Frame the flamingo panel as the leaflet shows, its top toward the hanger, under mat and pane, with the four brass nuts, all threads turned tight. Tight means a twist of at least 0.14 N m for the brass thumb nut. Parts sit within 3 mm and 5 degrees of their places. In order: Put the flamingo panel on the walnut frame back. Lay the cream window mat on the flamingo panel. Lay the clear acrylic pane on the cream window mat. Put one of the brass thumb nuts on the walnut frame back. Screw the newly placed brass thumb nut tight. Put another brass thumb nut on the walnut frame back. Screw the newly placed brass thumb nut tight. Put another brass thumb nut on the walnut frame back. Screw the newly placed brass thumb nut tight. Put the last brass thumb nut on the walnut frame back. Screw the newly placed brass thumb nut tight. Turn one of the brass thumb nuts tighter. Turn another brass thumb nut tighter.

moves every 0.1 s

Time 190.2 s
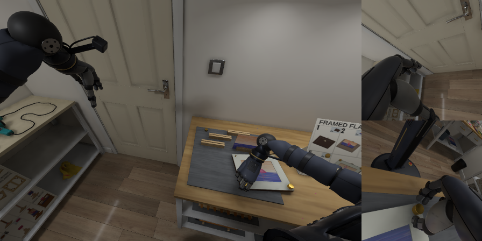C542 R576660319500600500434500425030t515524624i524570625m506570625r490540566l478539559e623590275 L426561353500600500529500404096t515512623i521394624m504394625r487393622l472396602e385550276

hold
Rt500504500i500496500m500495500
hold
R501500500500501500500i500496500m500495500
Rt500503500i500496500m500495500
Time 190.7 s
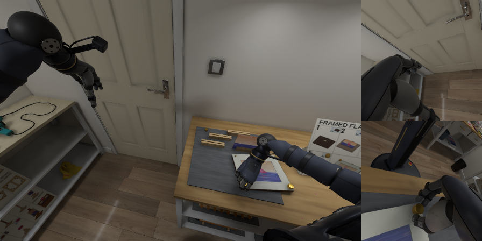C542 R576660319500600500434500425022t515528624i524566625m506565625r490540566l478539559e623590274 L426561353500600500529500404096t515512623i521394624m504394625r487393622l472396602e386550276

R501500500500501500500i500496500m500495500
R500500500501501500500t500503500i500495500m500495500
R500500501501502500500t500503500i500495500m500500499
R501500501500504500500t500499500i500495500m500500499
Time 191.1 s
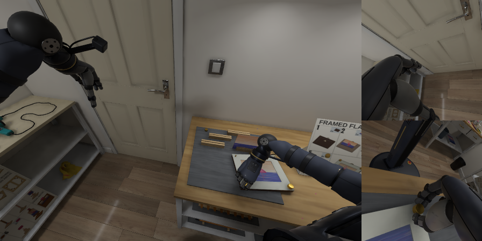C542 R576660320500600500432500427017t515530624i524561626m506562626r490540566l478539559e624589274 L426561353500600500529500404096t515512623i521394624m504394625r487393622l472396602e386550276

R501500500500512500500t500502500i499499500m500496499
R500500500500521500500t501507498i499497498m500493498r500500498l500500499
R500500500500532500500t501512497i499494498m500491497r500500497l501500497
R500500501500541500500t501513496i499494497m500491496r500500497
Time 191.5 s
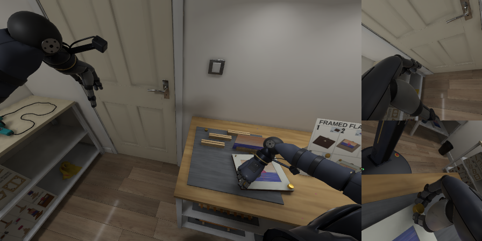C542 R576660319500600500413500450014t515531624i524560625m506561626r490540564l479539558e627585269 L426561353500600500529500404096t515512623i521394624m504394625r487393622l472396602e386550276

R500500500500546500500r500500497l501501497e513483467
R499499500500548500500r500500497
R499499500500549500500r500500497l501501498
R500499500501549500500i499495499r500500497l500500498e499506453
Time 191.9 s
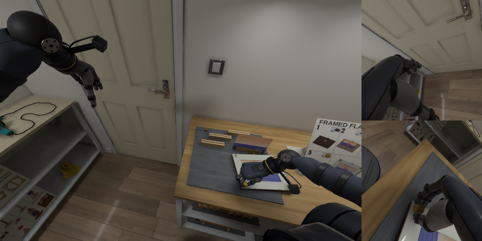C542 R576660320500600499402500518014t515531624i524560624m507560625r490540561l479540555e631581253 L426561353500600500529500404096t515512623i521394624m504394625r487393622l472396602e385550276

R500499500501549500500e487526444
R499499500500549500500r500501497l500500498e475541442
R499499500500549500500e465547447
R499499500500550500500
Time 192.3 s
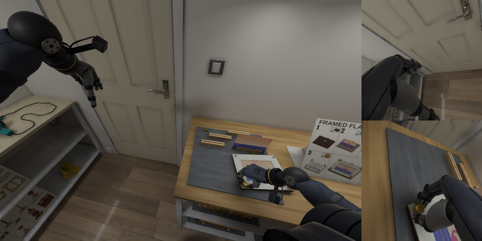C542 R576660320500600500439500579014t515531624i524560625m507561625r490541557l479540552e621595230 L426561353500600500529500404096t515512623i521394624m504394625r487393622l472396602e385550276

R499499501500550499500t502512496m499492497r500501499l500501499e437560461
R499499501500550499500e429558473
R499499501500551500500
R498499501499551500500m500493497r499501499l500501499e431543501
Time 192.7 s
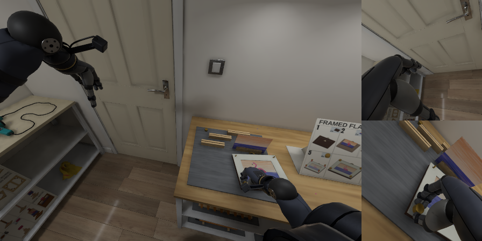C542 R576660320500600500510500599013t515531624i524560625m506560625r490541557l478541551e592619217 L426561353500600500529500404096t515512623i521394624m504394625r487393622l472396602e386550276

R498499501499537499500e459525509
R498499501500517499500
hold
hold
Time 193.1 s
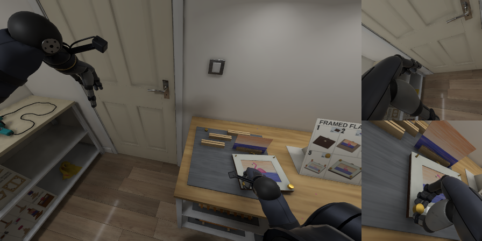C542 R576660320500600500543500590014t515531624i524559625m506560625r490542556l478542551e581626219 L426561353500600500529500404096t515512623i521394624m504394625r487393622l472396602e386550276

hold
hold
hold
R499498500
hold
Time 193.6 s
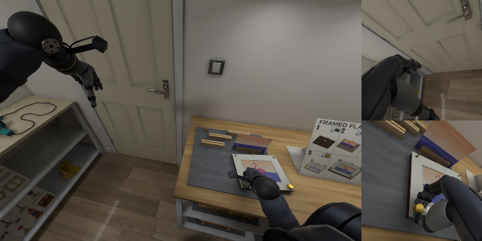C542 R575660320500600500543500590014t515531624i524560625m506560625r490542556l478542551e581626219 L426561353500600500529500404096t515512623i521394624m504394625r487393622l472396602e385550276

hold
R499498500500501500500e503500502
R499498500500506500500t502517495i498493497m500491496r500501500e503501504
R499498500500512500500t502518494i498492497e500503507
R498499499500519500500m499490496e497506512
